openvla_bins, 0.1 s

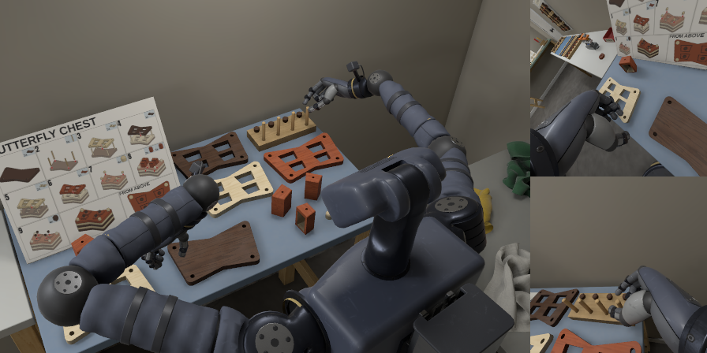R 132 -214 1698, -74 63 24, -35 -66 66, 12, tips 15 28 124, 15 65 126, 6 44 75, -10 40 66, -21 39 60. L -207 168 1254, 11 71 70, 99 -8 -7, 31, tips 15 -24 124, 21 -70 125, 4 -70 125, -12 -71 122, -27 -72 109. Base. Camera 1147, 1 -71 -71

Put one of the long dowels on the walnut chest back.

128 131 132 128 128 128 31 128 128 128 128 128 128 128 128 128 128 128 128 128 128 128 128 128 128 128 128 128 84 128 128 128 128 128 128 128 128 128 128 128 128 128 128 128 128 128 128
